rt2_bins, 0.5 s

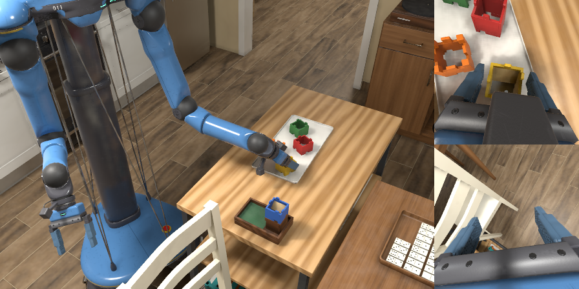R 485 -286 149, 61 -11 -79, -46 -86 -24, 94. L 471 547 52, -2 69 -73, 100 3 0, 77. Base. Camera 1397 -329 1201, -65 39 -65, 54 84 -4

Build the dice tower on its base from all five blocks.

0 128 128 128 128 128 128 0 128 129 127 127 128 128 46 128 128 128
